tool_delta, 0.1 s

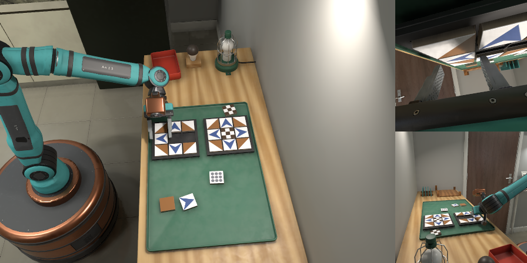R -176 1032 771, 6 57 -82, 100 0 7, 62. Camera 1935, -3 80 61, 100 3 0

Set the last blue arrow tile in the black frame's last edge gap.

R478507510498500498500
